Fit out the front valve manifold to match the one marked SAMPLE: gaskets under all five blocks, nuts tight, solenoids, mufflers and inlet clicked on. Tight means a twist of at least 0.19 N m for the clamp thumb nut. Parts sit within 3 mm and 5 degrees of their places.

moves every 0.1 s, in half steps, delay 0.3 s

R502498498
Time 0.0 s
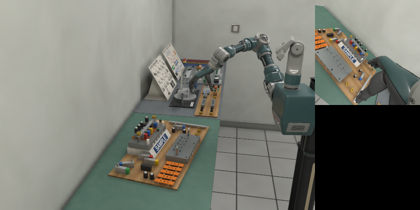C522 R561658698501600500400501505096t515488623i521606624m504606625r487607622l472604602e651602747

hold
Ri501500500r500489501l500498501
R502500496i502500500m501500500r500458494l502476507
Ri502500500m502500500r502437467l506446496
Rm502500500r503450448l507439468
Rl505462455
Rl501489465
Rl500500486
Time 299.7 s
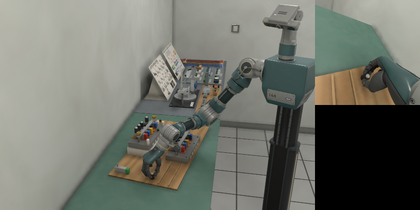C522 R490727592500600500409500458014t515532624i524560625m506562625r490540564l479540558e567683665

R527460547i498494498m499494498r500500497l500500498
R535466566t501510497m499495498l500500498
R542472579500502498500t501509498i499495499r500501497l500501498
R547474586t501508498m500496499l500501498
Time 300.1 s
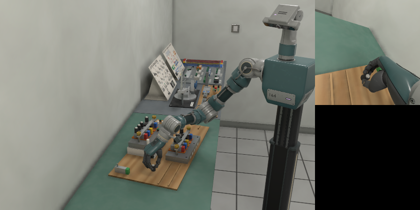C522 R492716596499600500409499458014t515532624i524559625m507562625r490540560l479540555e566681670

R549474590t500508498l500501498
R548474592t500507498i499496499m500497499r499501499
R546476592t500506499i499497499l500501499
R547476590t500504499m500498499r500502500l500501500
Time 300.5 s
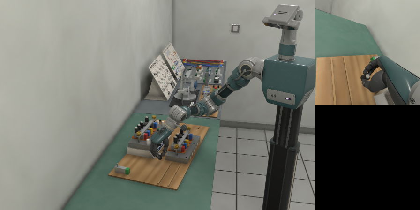C522 R501710614500600500409500459014t515531624i524560626m506562625r490541557l479541552e571678687

R545476585t500503499i500498499r500501501l500500502
R544478579t500503499m500499499r500500502
R535486566i500499500m500499500r500499503l501499503
R527496551t500506498i499497499m500498499
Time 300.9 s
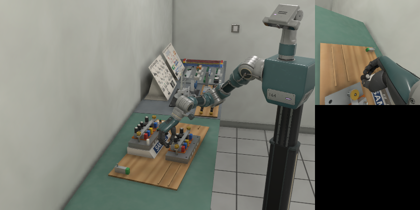C522 R511705633499600500409500458015t515531624i524560626m506562625r490542557l478542551e582673706

R517508530t501508498i499496499m500497499r500501500l501500500
R509516513500500500500t500506499i499497499l500500499
R504512504t501507499i500496499r500501498l500500498
Rr500500498
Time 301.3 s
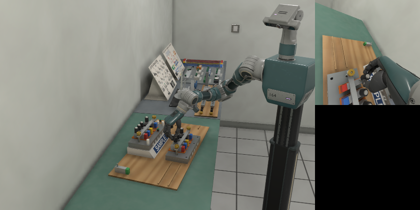C522 R517703645500600500409500458016t515531624i524560626m506562625r490541560l479541554e595669716

Rt501506498l500501499
Rt500505498i499497499m500498499
Rt500503499i499498499r500500501l500500501
hold
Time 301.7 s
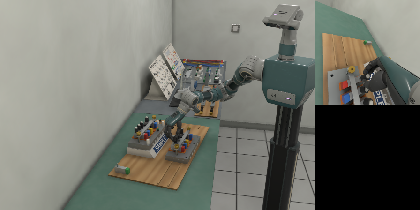C522 R518705647500600500409500458015t515531624i524560626m506562625r490542558l479541553e598669716

Rt501506499i499497499m500497499
R500500496t501508498i499496499
Rt501509498r500500498l500500499
Rt501508498m500496499r499501498l500501498
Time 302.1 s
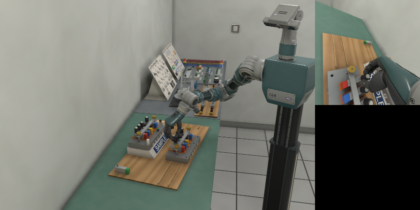C522 R518705647500600500409500458016t515530624i524560625m506562625r490542559l478541553e598669716

Rt501507498
Rt501506499m500497499
Rt500505499i500497499l501500500
Rr500499501l501499501
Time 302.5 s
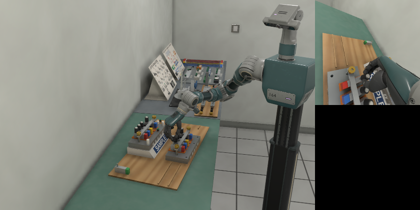C522 R518705647500600500409500458015t515532624i524560625m506562625r490543557l478542552e598669716

Rt500505499m500498499
Rt500504499i499498500r500499502l501499502
hold
Rr500500502
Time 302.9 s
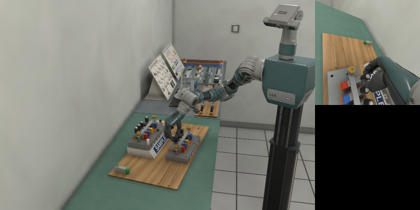C522 R518705647500600500409500458015t515531624i524560625m506562625r490542557l478541552e598669716

Rl500500501
R502502498502500502500t500503499i500498499m500499500
R504506496504500504500t500502499r500499502l500499502
R504506496503500506500
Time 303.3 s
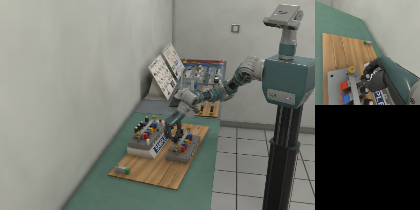C522 R518705647500600500409500458016t515531624i524560626m506562625r490542560l479541554e598669716

R502506498t500504499m500498499
R502508498t501506499l501500500
R502510498t501508498i499497499m500497498r500501498l501501498
R502510498m500497499r500501497
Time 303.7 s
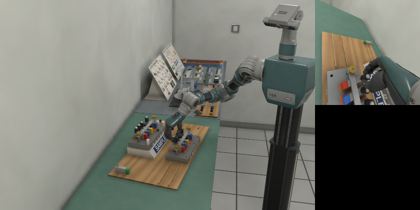C522 R518706647496600502409498458016t515530624i524560625m506562625r490541562l478540556e599670716

R502512498i499496499l500501498
R502514498r500501498l500501498
R504514500m500496499r500501498
R504510500502500500500
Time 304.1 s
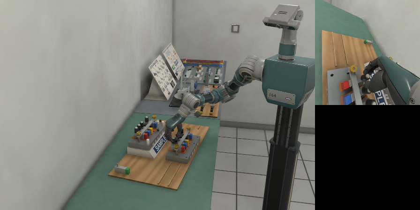C522 R518709647496600502409498458015t515531624i524560625m506562625r490542559l479540554e599670715

hold
R502500498t500505499
hold
Rm500497499
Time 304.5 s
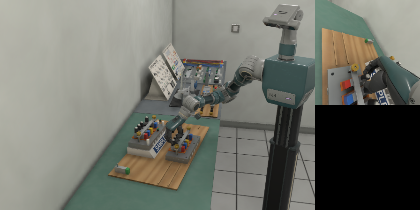C522 R518711647496600503409498458015t515532624i524560626m506562625r490543558l478541552e600671715

Rt500503499i500498499m500499499
Rt500501500i500501500m500501500
Rt500499500
Rt500498500i500502500m500502500
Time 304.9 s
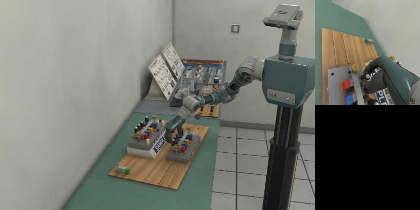C522 R518711647496600503409498458015t515531624i524560626m507562625r490543557l478541552e600671715

Rt500498500i500502500m500502500
Rt500497500i500503500m500503500
Rt500497500i500507500m500504500r500500502l500499502
Ri500505500l500498503
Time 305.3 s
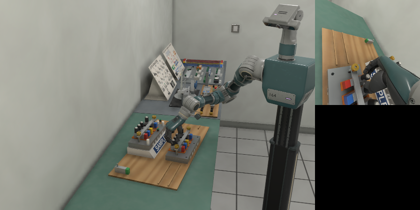C522 R518711647496600503409498458019t515529624i524562626m507564625r490543557l478541552e600671715

Rr500497504l500499502
Rt500499500r500499503l500500502
R502498498
R502494498r500500502l500500502
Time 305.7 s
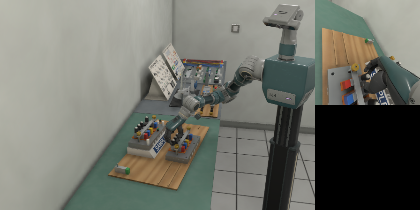C522 R518711647496600503409498458027t515526624i524568626m507568625r490542559l478540555e600671715

R500486498498500498500r500500502
R500478500496500496500r500500502l501500502
R502474500496500496500t501504500i500494500m500495500r500499503l501499503
R502472500496500496500
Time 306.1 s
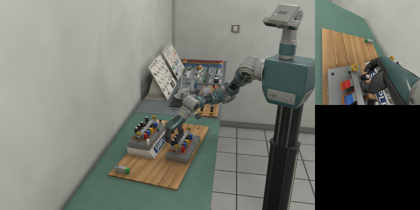C522 R518711647497600503409498458028t514526624i524568626m507568625r490541563l478540556e600671715

R502480500t500504500i500494500m500495500
Rt500504500i500494500m500495500
R502502498i500494500m500495500
R500506498t500503500i500494500m500495500
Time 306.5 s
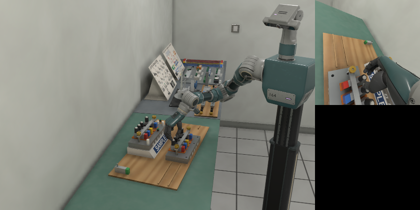C522 R518705647500600500409500458019t515529624i524563626m507564625r490540566l479539560e598669716

R500506498t500504500i500494500m500495500
R502506498t500504500i500494499m500495500
R502508498t500504500m500494500
R502512500t500504500m500499500
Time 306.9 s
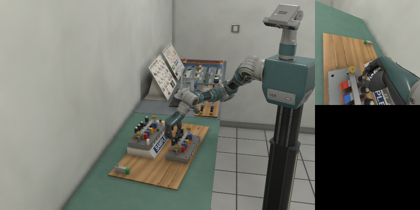C522 R518706647500600500409500458009t515533624i524556626m507558625r490540566l479539560e598669716

R504518500t500504500i500499500
R506520499t500504500
R506522501t500504499i499499500m499496499
R504526500t501506498i499498499m499494498r500501498l500501498
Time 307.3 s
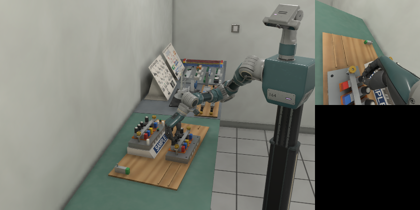C522 R518707647499600500409500458001t515537624i524551625m507555626r490540566l479539560e598670716

Rr500500497
R504526502500502496500r500500497l501500497
Rr500500498l501500498
hold
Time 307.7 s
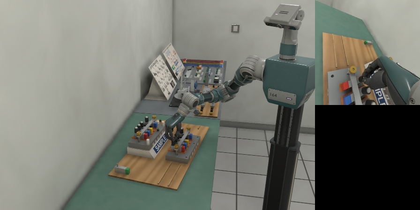C522 R518707647498600500409498458000t515538624i523550625m506555625r490540565l478539559e598670715

hold
R504504500
R504484500
R502468500t501506498r500501499
R504462498m500496498l500500499
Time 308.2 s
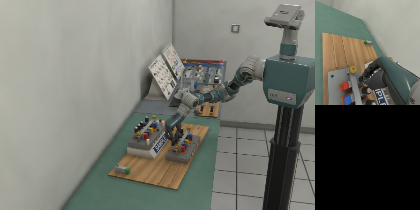C522 R518708647499600499409498458000t515537624i523549624m506555625r490540562l479540556e599670715

R506486499t500499499i500503500m501504500r500501500l500500501
R504510498t500489501i501513501m501513501r500500502
R502514498500502500500t500483502i501518501m500519502
Rt500484501i500516500r500500502l500500502
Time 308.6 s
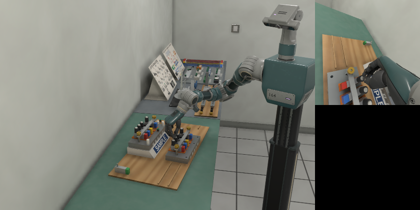C522 R518703647500600500409500459000t515541623i523550625m506551624r490541562l479540556e597669716

Rm500508500r500500502
Rl500500502
Rt500499500
Rr500499501
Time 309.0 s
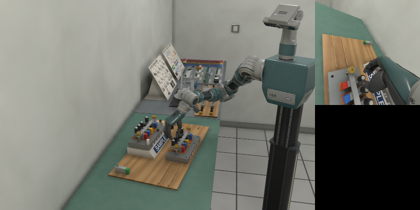C522 R518704647500600500409500459026t515526625i524567625m506568626r490541564l479540558e598669716

hold
R500500500
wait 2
R504518500
R504534500502498500500
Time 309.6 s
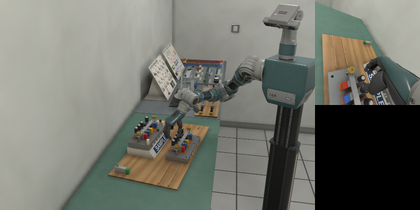C522 R518704647500600500409500459033t515523624i524570625m506570625r490540566l479540559e598669716

R504536500
R502528498
R502516498
hold
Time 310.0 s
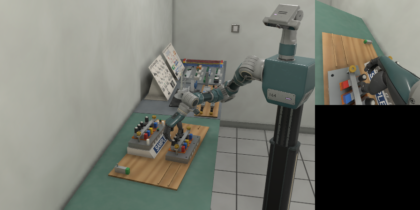C522 R518708647500600500409500459033t515523624i524570625m506571625r490540566l479540560e599670715

hold
Rt500503500i500499500m500498500
Rt500505500i500493500m500496500
Ri500491500m500496500
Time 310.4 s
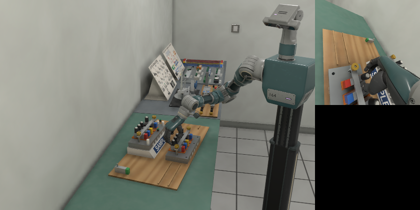C522 R518712647500600501409500459033t515523624i524570625m506571625r490540566l479540560e600671715

Rt500504500i500496500m500496500
Rt500504500i500497500m500496500
Rt500504500i500501500m500496500
Rt499500500i500499500m499500500
Rt500505498i499497499m500498499r500500499l500500499
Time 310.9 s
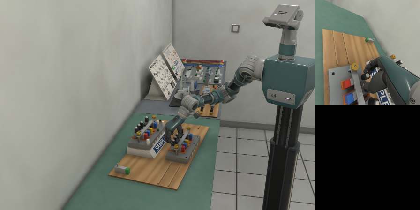C522 R518712647500600500409500459022t515528624i524564625m506566625r490540566l479540560e600671715

Rt501512496i499493498m500495497r500500497l500500497
Rt502516495i499492498m500492497l501500497
Ri499492497r500500497
R502496498t501515495i498491497m499492497r500500497l501501498
R502494498t501515495l500500498
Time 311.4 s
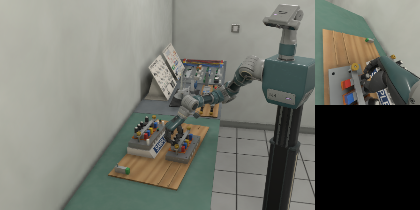C522 R518712647500600501409500459016t515533623i524563625m506564625r490540565l478540558e600671715

R502492498m500492497r500500497l500500498
R502490500r500500497l500500498
hold
Rt502516495i499490497r500501498l500501498
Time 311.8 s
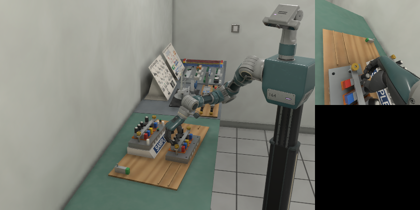C522 R518712647500600501409501459014t515533623i523562625m505563624r491540561l479540555e600671715

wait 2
R502496498t501512496i499493498m500494498
Rt500504499i499498499m500498499
R502476500500500500500t500499500i500501500m500501500
R502454502t500499500i500501500m500501500
R499446512500498500500t500499500i500501500m500502500
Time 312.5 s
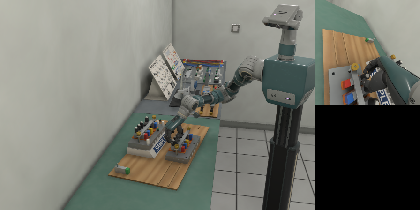C522 R518712647500600501409501459014t515533624i524562625m506563625r491541558l479541552e600671715

R493454527t500496500i500503500m500503500r500500502l500499502
R484464551500496498500t500495500i500504500m500503500r500500504l500499504
R480474570500494500500t500495500r500499503l500499503
R475480586500492500500r499501504
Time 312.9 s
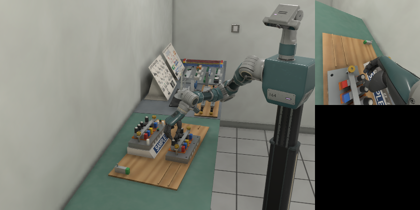C522 R518704648500600500409500458017t515532624i524563625m506564625r491541558l479541552e598669717

R472482595500490500500m500501500r499500504l500500502
R469480601500490500500r500500504
R469480601500492500500r500500502
R469480601502492500500r500500502l500500502
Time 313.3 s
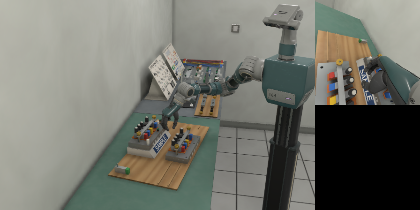C522 R514698660500600500411500455025t515527624i524567625m506567625r491540561l478540555e601662722

R469480599502490500500r500500501e490496501
R469480599500490500500e481508492
R469482597500490500500
R472484590502492500500l501499501
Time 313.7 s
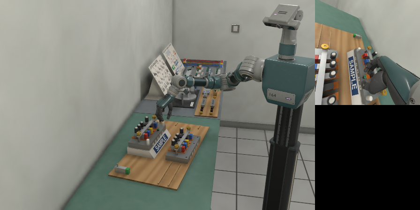C522 R507693685500600500415501448027t515526624i524567625m506568625r490541565l478540558e603657726

R475490580502494500500
R479498568502494500500
R484508559502494500500
R486518551502494500500
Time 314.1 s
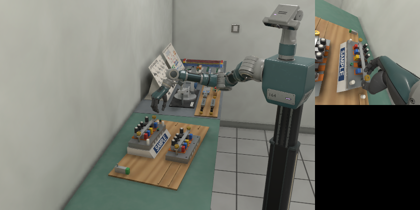C522 R500689706501600500419500442027t515526624i524567625m506568625r490540566l478539559e598656726

R487528543
R490540533500498500500
R493550525500498502500
R496560516502498500500
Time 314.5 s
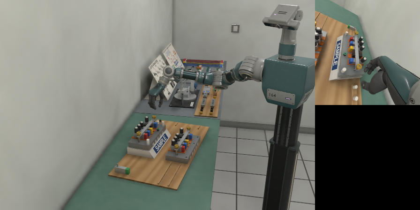C522 R495691720500600500422500438027t515526624i524567625m506568625r490540566l479539560e593653726

R499570510502498500500
R502576502
R502576498
R502560498
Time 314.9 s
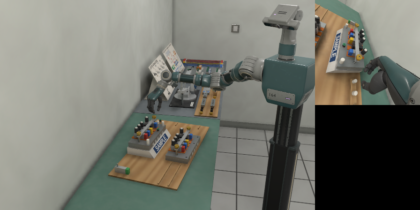C522 R493702726500600500423500436027t515526624i524567625m506568625r490540566l479539560e589655723

R502542498
R502520496
R502506496
hold
